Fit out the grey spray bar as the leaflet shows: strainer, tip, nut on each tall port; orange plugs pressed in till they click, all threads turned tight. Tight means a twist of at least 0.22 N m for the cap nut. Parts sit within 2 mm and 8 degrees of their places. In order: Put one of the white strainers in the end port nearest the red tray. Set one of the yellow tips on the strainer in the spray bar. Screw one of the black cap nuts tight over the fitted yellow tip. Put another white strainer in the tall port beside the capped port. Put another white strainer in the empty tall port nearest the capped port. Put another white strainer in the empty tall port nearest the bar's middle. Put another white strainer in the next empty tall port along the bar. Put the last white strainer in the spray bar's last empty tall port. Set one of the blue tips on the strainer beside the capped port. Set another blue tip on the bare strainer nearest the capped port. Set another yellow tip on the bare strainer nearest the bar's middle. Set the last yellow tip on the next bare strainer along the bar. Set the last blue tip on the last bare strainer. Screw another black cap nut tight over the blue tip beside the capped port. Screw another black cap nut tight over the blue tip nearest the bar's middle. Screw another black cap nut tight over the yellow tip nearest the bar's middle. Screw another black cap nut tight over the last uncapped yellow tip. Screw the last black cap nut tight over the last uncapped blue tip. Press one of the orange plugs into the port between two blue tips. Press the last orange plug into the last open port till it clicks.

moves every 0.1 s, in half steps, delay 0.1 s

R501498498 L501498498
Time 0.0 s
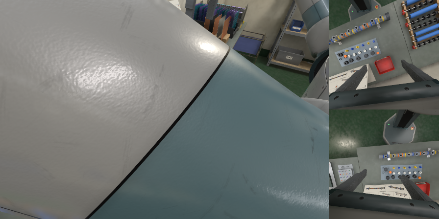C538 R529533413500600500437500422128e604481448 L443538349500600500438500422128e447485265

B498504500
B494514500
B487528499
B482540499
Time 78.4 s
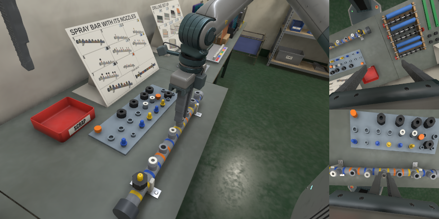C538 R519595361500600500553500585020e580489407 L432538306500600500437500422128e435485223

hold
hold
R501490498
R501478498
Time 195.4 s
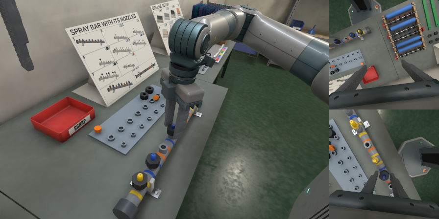C538 R512595347500600500547500412046e565531412 L432538306500600500437500422128e436487223

R503500500500500500460
R503500500500500500460
R503498500500500500466
hold
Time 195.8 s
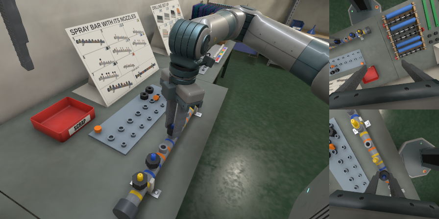C538 R512595347500600500548500412034e565531412 L432538306500600500437500422128e436486223

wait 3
R501498498500546500500
R501498498500592500500
R501498498499628502500e501490498
R501498498499640502500
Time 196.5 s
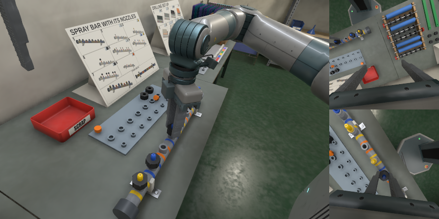C538 R512595347500600500529500404034e565530412 L432538306500600500437500422128e436486223

R503498500499644502500
R503498500499646502500
R501498498499646502500e503488500
R501498498499646502500
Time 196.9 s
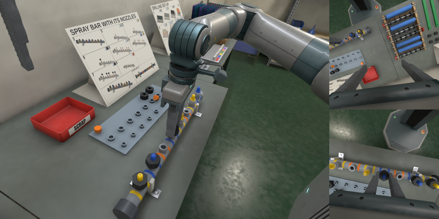C538 R512595347500600500451500413034e566529412 L432538306500600500437500422128e436487223

R501498498500644500500
R501498498500644500500
R501498498500646500500e501486498
R501498498499646502500
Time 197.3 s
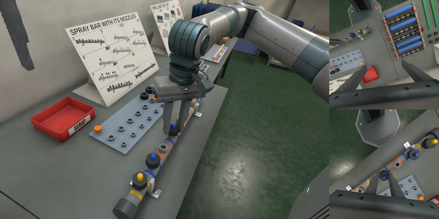C538 R512595347500600500403500477034e566527412 L432538306500600500437500422128e436487223

R501498498500646500500
R501498498500646500500
R501498498500646500500e500484497
R501496498500646500500
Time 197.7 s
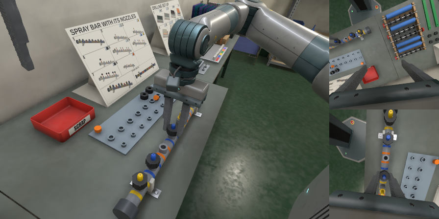C538 R512595347500600500418500557034e566525412 L432538306500600500437500422128e436487223

R501496498500646500500
R501496498500646500500
R501496498500646500500e501486498
R501496498500646500500
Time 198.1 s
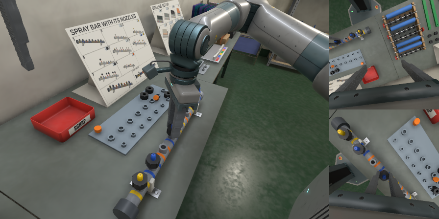C538 R512596347500600500486500599034e566522412 L432538306500600500437500422128e436487223

R501496498500644500500
R501496498500644500500e500482497
R500496500500646500500
R500496500500642500500
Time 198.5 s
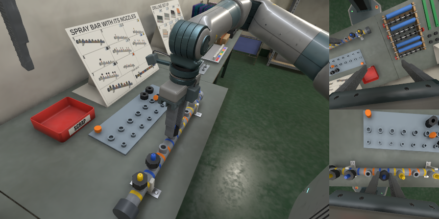C538 R512596347500600500563500577034e567520411 L432538306500600500437500422128e436487223

R500496500500624500500
R500496500500598500500
R500496500500566500500e500488497
R501494498500540500512
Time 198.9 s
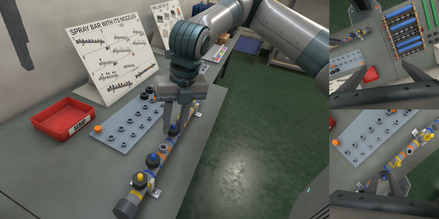C538 R512596347500600500599500516034e567518411 L432538306500600500437500422128e436486223

R501494498500520500500
hold
R503500500
R503500500500494500500
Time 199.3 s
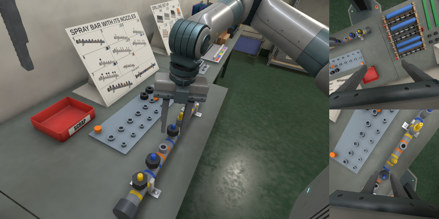C538 R512595347500600500600500498046e567516411 L432538306500600500437500422128e436486223

R503500500500454500500
R503498500500410500500
R501498498500374500500
R500498500500360500500e498520503
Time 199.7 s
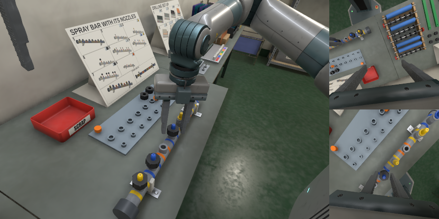C538 R512595347500600500598500518046e567517411 L432538306500600500437500422128e436486223

R502500501500356500500
R501498498500354500500e499512502
R503498500500354500500
R503498500500354500500
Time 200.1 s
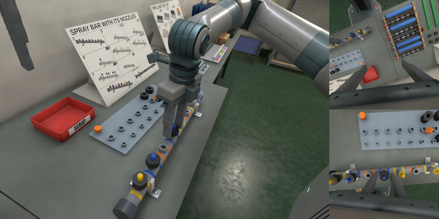C538 R512595347500600500555500584046e566520411 L432538306500600500437500422128e436486223

R503498500499354502500e502520504
R501500498499354502500
R501500498499352502500
R501500498502352501500e497512500
